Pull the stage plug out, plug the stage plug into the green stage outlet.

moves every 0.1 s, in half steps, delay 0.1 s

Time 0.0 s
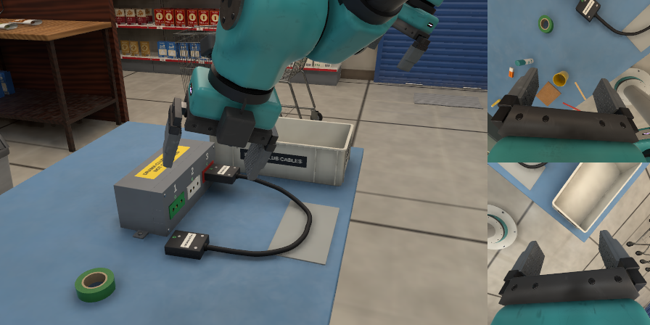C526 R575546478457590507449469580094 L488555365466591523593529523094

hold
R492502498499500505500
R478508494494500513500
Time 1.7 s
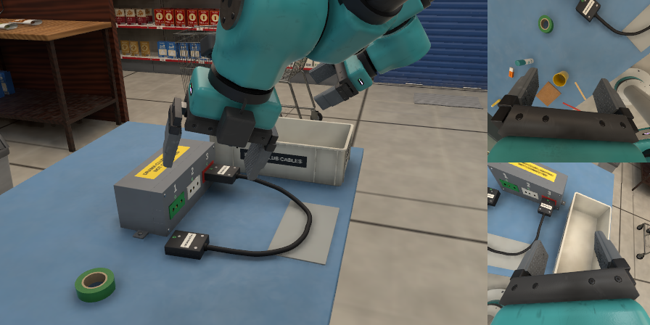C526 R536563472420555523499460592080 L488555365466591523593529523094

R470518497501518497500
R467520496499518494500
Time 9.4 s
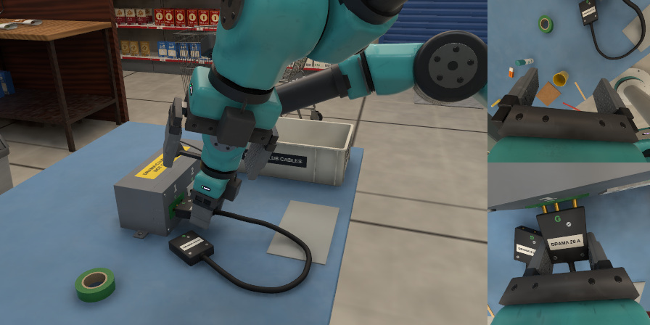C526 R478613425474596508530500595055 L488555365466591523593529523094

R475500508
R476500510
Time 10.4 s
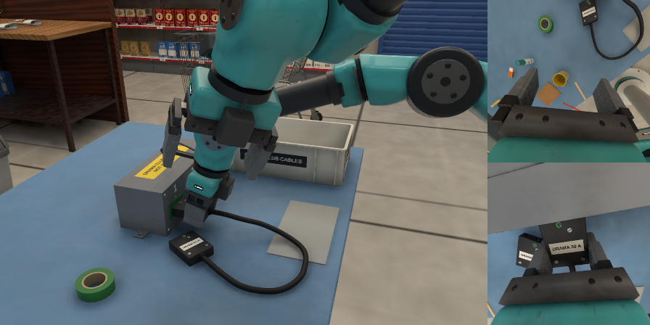C526 R475613426474596508530500595055 L488555365466591523593529523094

R503498498 L500500500
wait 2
R503498498500500500525
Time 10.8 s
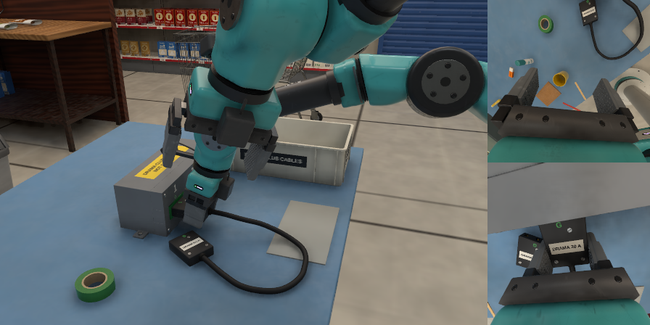C526 R475613426474596508530500595055 L488555365466591523593529523094

hold
hold
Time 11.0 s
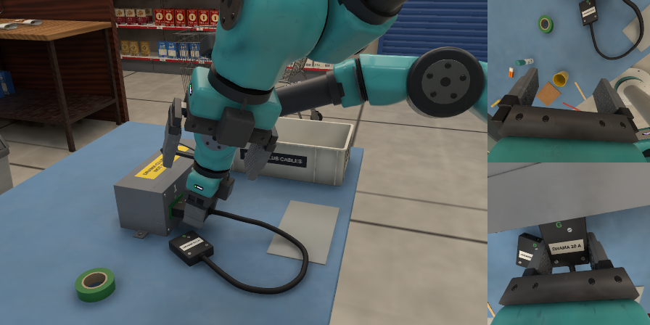C526 R475613426475596508530500595061 L488555365466591523593529523094

hold
R501500502 L500500500
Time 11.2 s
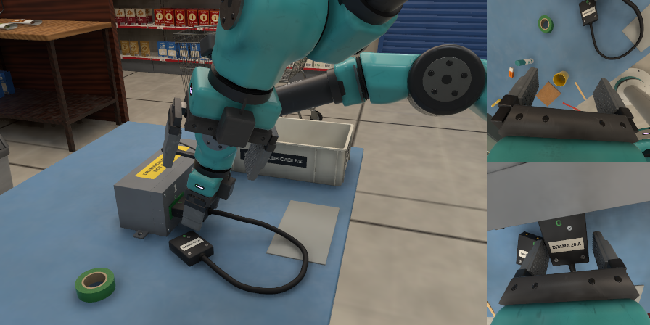C526 R475613426474596508530500595079 L488555365466591523593529523094

hold
R502492499
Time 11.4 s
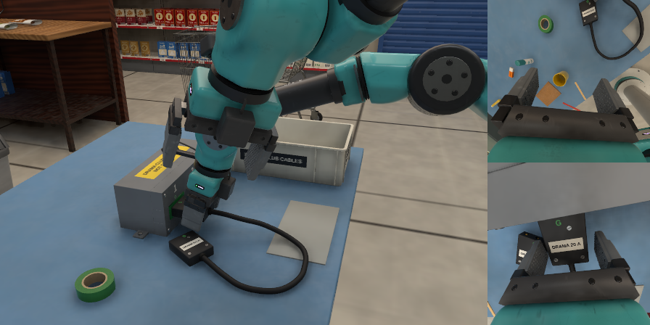C526 R475613426474596508530500595080 L488555365466591523593529523094

R507478496
R514454496
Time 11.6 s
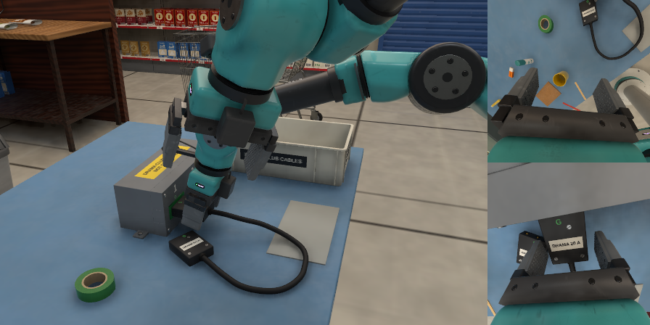C526 R476612426474596508530500595080 L488555365466591523593529523094

R522428494
R529410490
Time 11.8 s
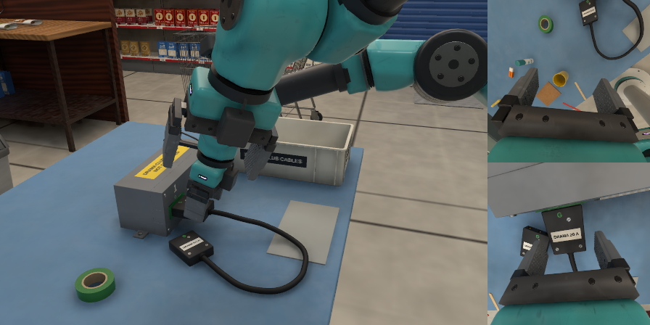C526 R478606426474596508530500595080 L488555365466591523593529523094

R534406487
R533418489
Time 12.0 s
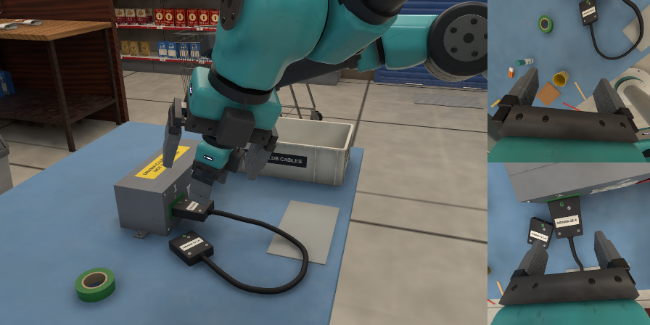C526 R481595424474596508530500595080 L488555365466591523593529523094

R527432491
R518456494
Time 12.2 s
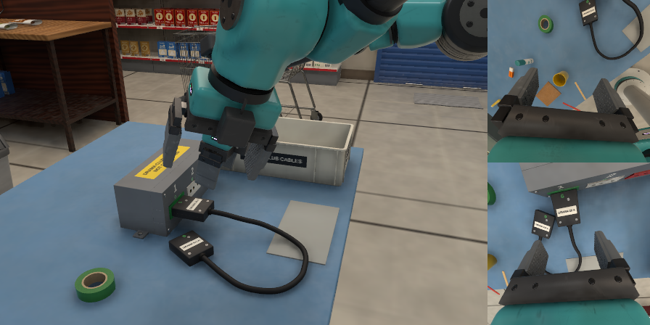C526 R485587423474596508530500595080 L488555365466591523593529523094

R508482498
hold
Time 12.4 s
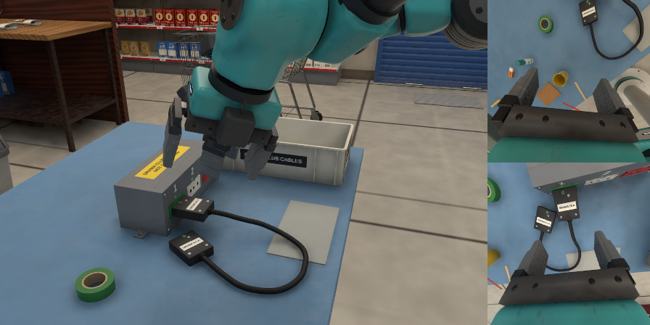C526 R486583423474596508530500595080 L488555365466591523593529523094

hold
hold
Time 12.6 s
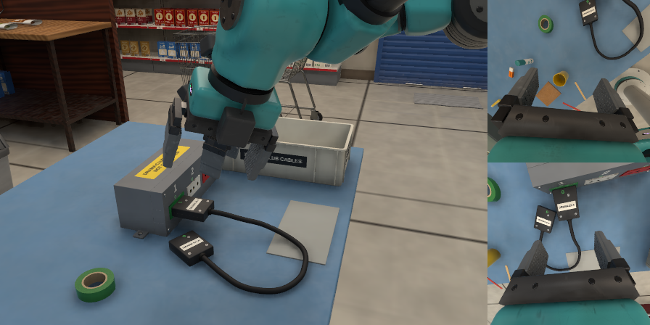C526 R486583423474596508530500595080 L488555365466591523593529523094

hold
hold
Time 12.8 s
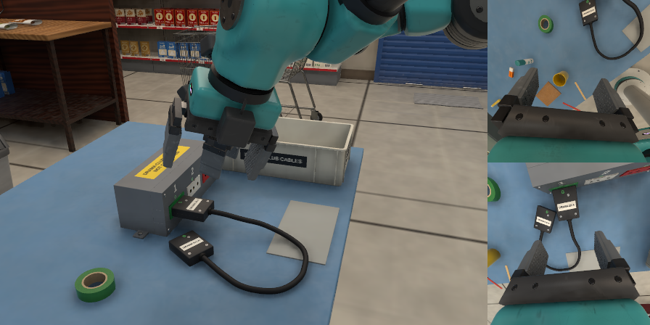C526 R486583423474596508530500595080 L488555365466591523593529523094

hold
hold
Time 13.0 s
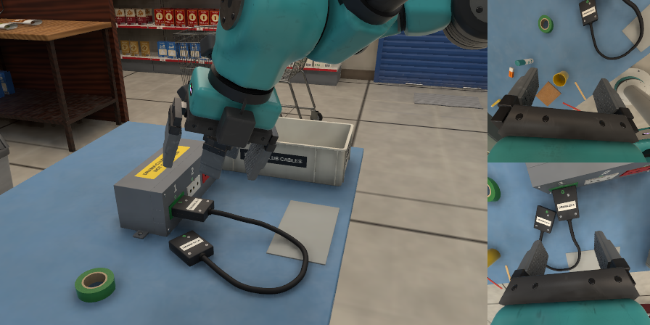C526 R486583423474596508530500595080 L488555365466591523593529523094

hold
hold
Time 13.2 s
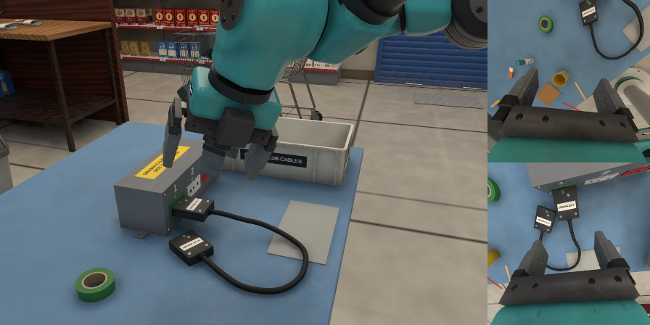C526 R486583423474596508530500595080 L488555365466591523593529523094

done
